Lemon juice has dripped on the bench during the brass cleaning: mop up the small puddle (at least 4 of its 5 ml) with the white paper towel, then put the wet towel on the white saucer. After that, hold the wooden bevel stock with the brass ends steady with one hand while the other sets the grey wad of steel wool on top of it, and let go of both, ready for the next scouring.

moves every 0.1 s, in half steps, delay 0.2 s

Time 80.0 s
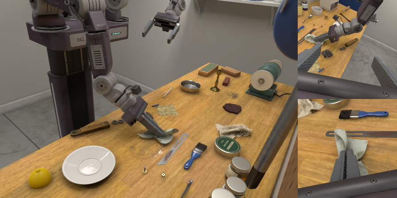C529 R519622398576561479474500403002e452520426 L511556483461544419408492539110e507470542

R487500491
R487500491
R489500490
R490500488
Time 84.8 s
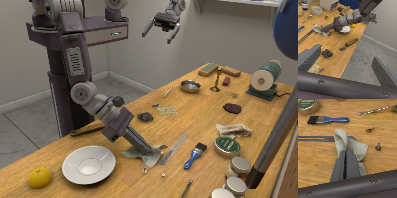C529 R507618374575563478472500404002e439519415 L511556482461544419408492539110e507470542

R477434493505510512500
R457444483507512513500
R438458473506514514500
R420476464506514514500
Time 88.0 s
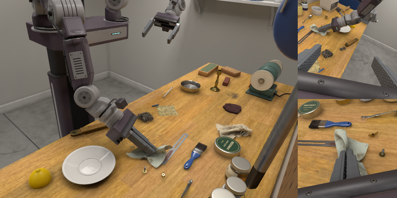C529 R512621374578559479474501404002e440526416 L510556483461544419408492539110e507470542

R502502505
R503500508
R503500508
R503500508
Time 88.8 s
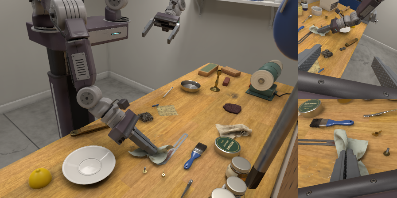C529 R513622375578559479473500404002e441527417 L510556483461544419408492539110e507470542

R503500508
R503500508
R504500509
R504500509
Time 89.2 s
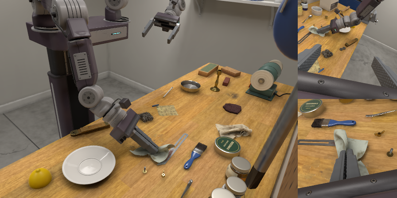C529 R514622377578559479473500404002e442527417 L510556483461544419408492539110e507470542

R504500506
R504500506
R503500508
R503500508
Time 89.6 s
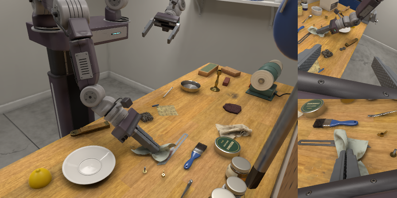C529 R515622377578559479473500404002e443527418 L510556483461544419408492539110e507470542

R504500509
R504500509
R504500506
R504500506
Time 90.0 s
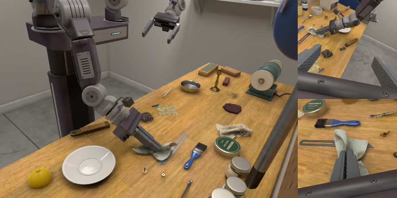C529 R516622379578559479473500404002e444526419 L510556483461544419408492539110e507470542

R504500506
R504500509
R504500509
R504500509
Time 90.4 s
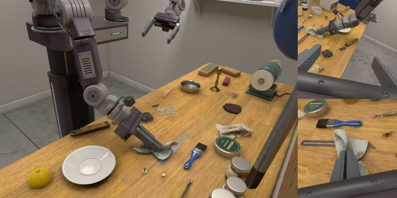C529 R517622380578559479473500404002e444526419 L510556483461544419408492539110e507470542

R504500506
R504500506
R502500505
R502500505
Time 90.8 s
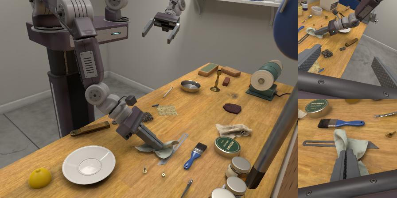C529 R518622381578559479473500404002e445526420 L510556483461544419408492539110e507470542

hold
hold
hold
R498500504
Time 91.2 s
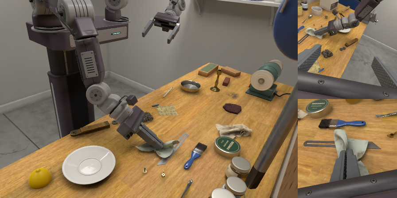C529 R518622381578559479473500404002e446526420 L510556483461544419408492539110e507470542

R496500507
R497500510
R497500510
R497500510
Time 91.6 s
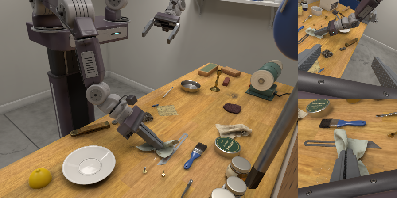C529 R518622382578559479473500404002e446526420 L511556483461544419408492539110e507470542

R497500510
R497500510
R497500510
R497500510
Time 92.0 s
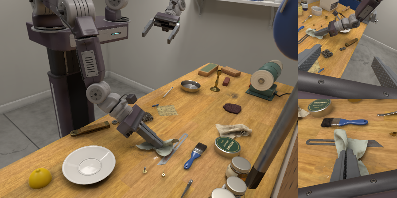C529 R518622383578559479473500404002e446525420 L511556483461544419408492539110e507470542

R497500510
R497500510
R495500509
R496500507
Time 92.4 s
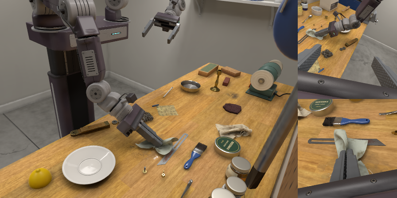C529 R518622385578559479473500404002e447524421 L511556483461544419408492539110e507470542

R495500506
R492500507
R491500504
R490500502
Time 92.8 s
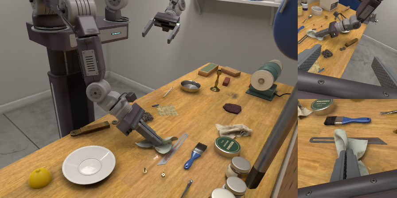C529 R517622386578559479473500404002e447524421 L511556483461544419408492539110e507470542

R490500502
R489500499
R489500499
R489500499
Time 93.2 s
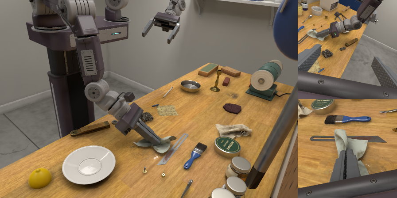C529 R516622386578558479474500404002e446524420 L511556483461544419408492539110e507470542

R490500497
R491500495
R491500495
R491500495
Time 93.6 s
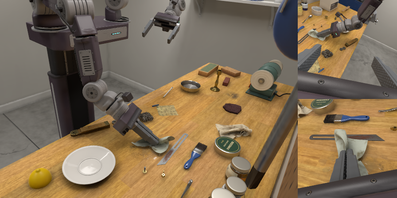C529 R515622386578559479474500404002e445523420 L511556483461544419408492539110e507470542

R491500495
R489500495
R490500493
R492500494
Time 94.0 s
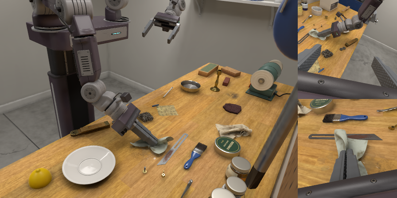C529 R513622385578559479474500404002e445523419 L511556483461544419408492539110e507470542

R492500494
R492500494
R492500494
R493500492
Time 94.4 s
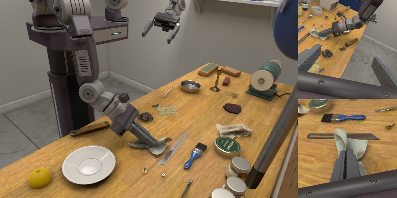C529 R512622384578559479474500403002e444523418 L511556483461544419408492539110e507470542

R493500492
R493500492
R494500495
R494500495
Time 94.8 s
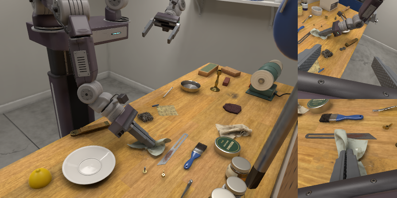C529 R511622383578559479474501404002e443524418 L511556483461544419408492539110e507470542

R492500494
R493500492
R493500492
R492500494
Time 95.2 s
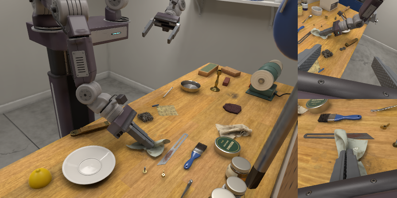C529 R511622382578559479474500404002e442524417 L511556483461544419408492539110e507470542

R492500494
R493500492
R493500492
R495500493
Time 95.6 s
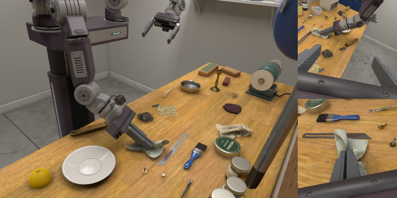C529 R510622381578559479474500403002e442524417 L511556483461544419408492539110e507470542

R494500495
hold
hold
hold
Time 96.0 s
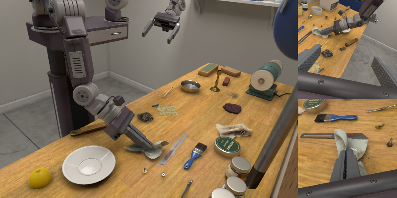C529 R509622380578559479474500404002e441524416 L511556483461544419408492539110e507470542

R497500496
R496500494
R495500493
R496500494
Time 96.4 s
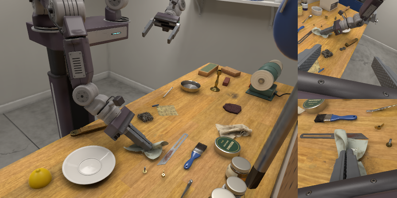C529 R509622379578559479474500404002e440524416 L511556483461544419408492539110e507470542

R496500494
R496500494
R496500491
R496500491
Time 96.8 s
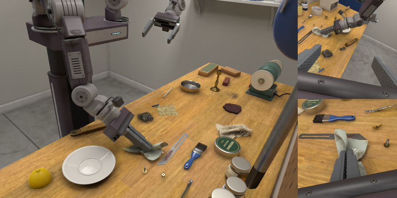C529 R509622378578559479474501404002e440525416 L511556483461544419408492539110e507470542

R496500494
R496500494
R497500492
R497500492
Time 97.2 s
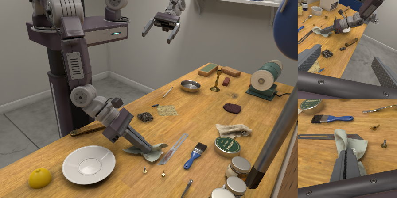C529 R508622377578559479474501404002e439525415 L511556483461544419408492539110e507470542

R497500492
R499500493
R499500493
R499500493
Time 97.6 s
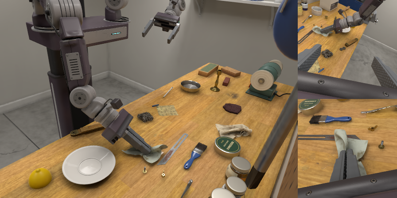C529 R508622375578559479474501404002e439526415 L511556483461544419408492539110e507470542

R502500492
R503500495
R503500495
R504500496
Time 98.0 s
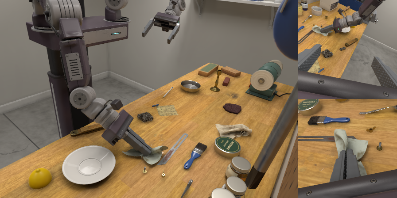C529 R509622374578559479474501404002e439526415 L511556483461544419408492539110e507470542

R506500496
R505500498
R505500498
R507500499
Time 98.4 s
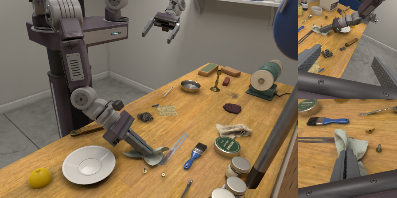C529 R510622373578559479473500404002e439527415 L510556483461544419408492539110e507470542

R507500499
R507500499
R507500499
R506500501
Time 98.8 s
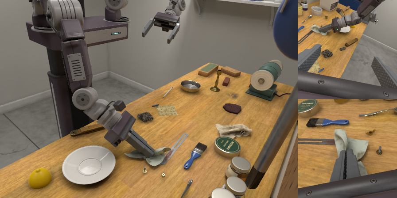C529 R511622372578559479473500404002e439528415 L510556483461544419408492539110e507470542

R507500504
R507500504
R507500504
R506500505
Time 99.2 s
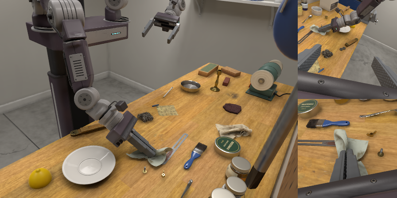C529 R512622372578559479473500404002e440528416 L510556483461544419408492539110e507470542

R506500505
R505500507
R505500507
R507500508
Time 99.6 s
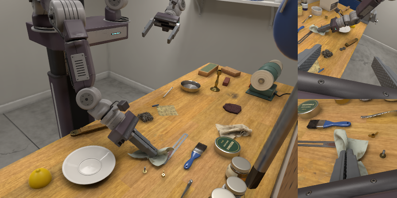C529 R513622373578559479473500404002e440528416 L510556483461544419408492539110e507470542

R504500509
R504500509
R504500509
R504500509
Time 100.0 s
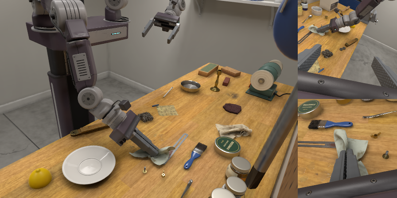C529 R514622374578559478473500404002e441528417 L510556483461544419408492539110e507470542

R504500509
R504500509
R504500509
R504500509
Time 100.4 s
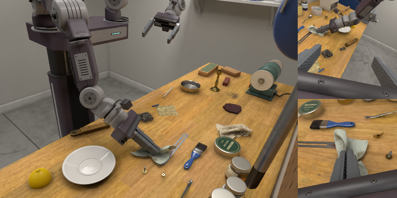C529 R515622375578559478473500404002e442528417 L510556483461544419408492539110e507470542

R504500509
R504500509
R504500509
hold
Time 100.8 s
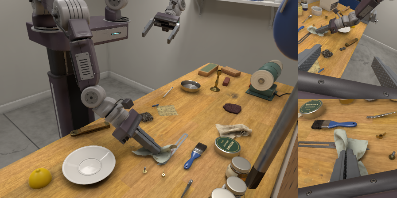C529 R516622376578559479473500404002e443528418 L510556483461544419408492539110e507470542

R502500505
hold
hold
hold
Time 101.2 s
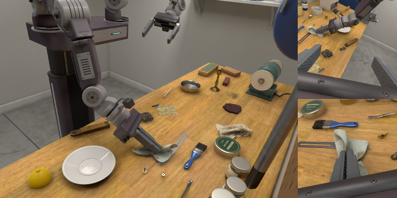C529 R517622377578559479473500404002e443528418 L510556483461544419408492539110e507470542

R501500507
R500500509
R501500512
R501500512
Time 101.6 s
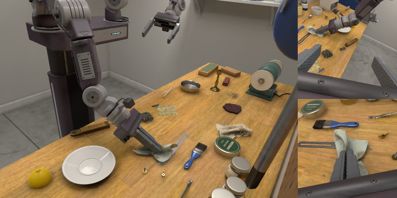C529 R517622377578559479473500404002e444527418 L510556483461544419408492539110e507470542

R498500513
R498500513
R498500513
R501500512
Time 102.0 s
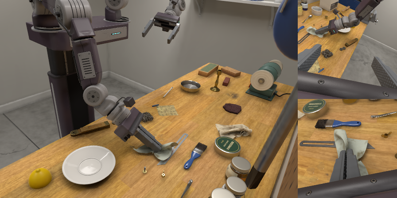C529 R517622379578559478473500404002e444526419 L511556483461544419408492539110e507470542

R501500512
R500500513
R500500513
R501500512
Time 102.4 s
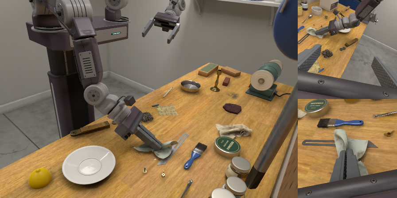C529 R517622381578559478473500404002e445526419 L510556483461544419408492539110e507470542

R501500512
R501500512
R501500512
R501500512
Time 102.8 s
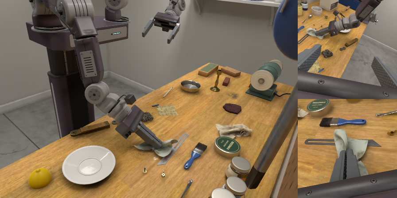C529 R517622383578559478473500404002e446525420 L510556483461544419408492539110e507470542

R500500513
R500500513
R501500512
R501500512
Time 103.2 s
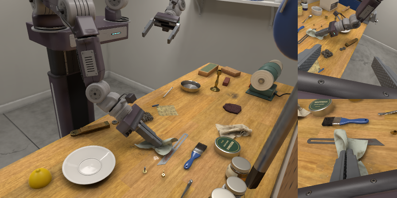C529 R518622385578559478473500404002e446525420 L511556483461544419408492539110e507470542

R501500512
R501500512
R501500512
R502500510
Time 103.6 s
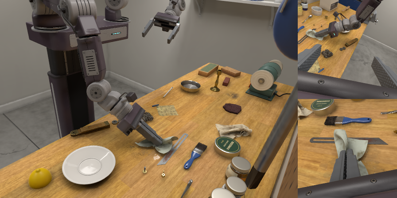C529 R518622386578559478473500404002e447524421 L511556483461544419408492539110e507470542

R504500511
R503500513
R503500513
R503500513
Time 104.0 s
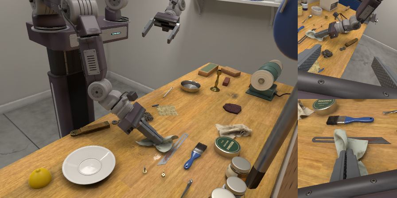C529 R519622388578559478473500404002e448524422 L510556483461544419408492539110e507470542

R504500511
R504500511
R504500511
R504500511
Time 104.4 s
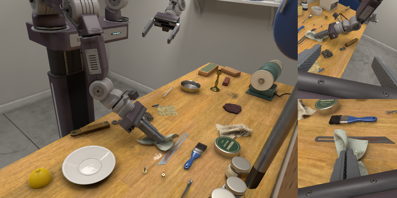C529 R519622390578559478473500404002e449523423 L510556483461544419408492539110e507470542

R501500512
R501500512
R503500513
R503500513
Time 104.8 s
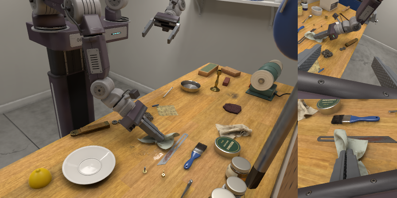C529 R520622392578559478473500404002e450523424 L511556483461544419408492539110e507470542

R502500510
R502500510
R501500512
R501500512
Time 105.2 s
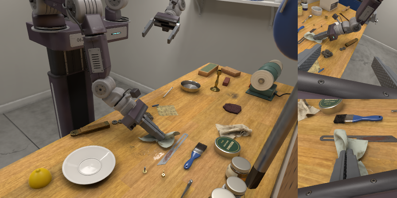C529 R521622393578559478473500404002e451523425 L511556483461544419408492539110e507470542

R501500512
R501500512
R501500512
R501500512
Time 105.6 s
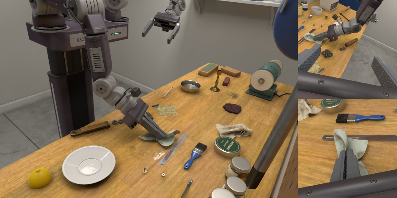C529 R521622395578559478473500404002e452522426 L511556483461544419408492539110e507470542

R499500511
R499500511
hold
hold
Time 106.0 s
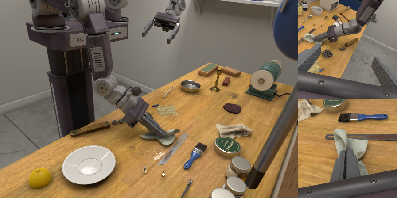C529 R521622397578559478473500404002e453522426 L511556483461544419408492539110e507470542

hold
R496490503
R495476502501502503500
R496454498502504505500
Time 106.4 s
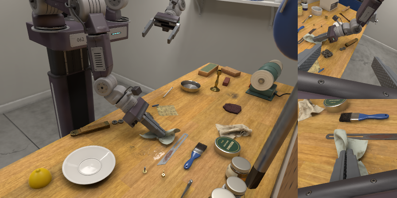C529 R521622398578559479473500404002e453521426 L511556483461544419408492539110e507470542

R493440496504506506500
R488432492504506506500
R479434487503506508500
R462444474504508511500
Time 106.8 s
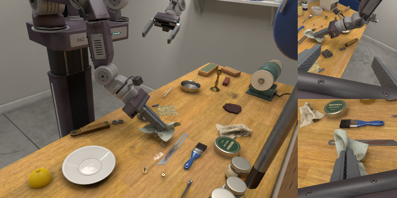C529 R520610396575562477469501405002e452508428 L511556483461544419408492539110e507470542

R443458458505510512500
R427478445505510512500
R419492439505510512500
R416498435505510512500
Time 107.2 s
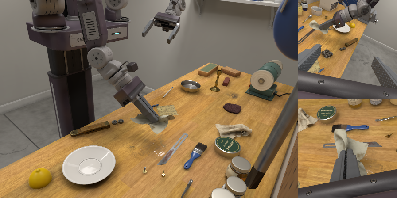C529 R509601388568569474463501407002e445497426 L511556483461544419408492539110e507470542

R414500436504510511500
R414500436504510511500
R414502439505510512500
R415502437505510512500
